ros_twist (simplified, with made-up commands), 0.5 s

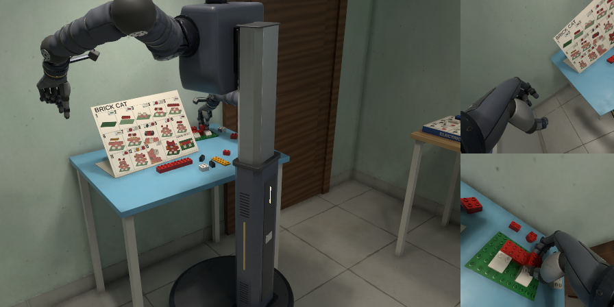R 449 -421 45, 1 -1 -100, 91 -41 1, 25, tips 15 25 124, 23 65 125, 5 65 124, -10 43 56, -22 41 51. L 289 451 373, 0 0 -100, -94 34 0, 31, tips 15 -15 124, 15 -78 125, 6 -43 74, -10 -40 66, -21 -40 59. Base. Camera -778 1125 722, 52 -76 -39, -82 -57 -1

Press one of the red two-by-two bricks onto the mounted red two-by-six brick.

right_twist: {linear: {x: 0.000, y: 0.001, z: 0.009}, angular: {x: 0.00, y: 0.00, z: 0.00}}
right_gripper: {position: 0.010}
right_thumb: {thumb_x: 0.000, thumb_y: 0.000, thumb_z: 0.000}
right_index: {index_x: 0.000, index_y: 0.000, index_z: 0.000}
right_middle: {middle_x: 0.002, middle_y: 0.000, middle_z: 0.003}
right_ring: {ring_x: 0.000, ring_y: 0.000, ring_z: 0.000}
right_little: {little_x: 0.000, little_y: 0.000, little_z: 0.000}
left_twist: {linear: {x: 0.000, y: 0.000, z: 0.000}, angular: {x: 0.00, y: 0.00, z: 0.00}}
left_gripper: {position: 0.031}
left_thumb: {thumb_x: 0.000, thumb_y: 0.000, thumb_z: 0.000}
left_index: {index_x: 0.000, index_y: 0.000, index_z: 0.000}
left_middle: {middle_x: 0.000, middle_y: 0.000, middle_z: 0.000}
left_ring: {ring_x: 0.000, ring_y: 0.000, ring_z: 0.000}
left_little: {little_x: 0.000, little_y: 0.000, little_z: 0.000}
cmd_vel: {linear: {x: 0.000, y: 0.000}, angular: {z: 0.000}}
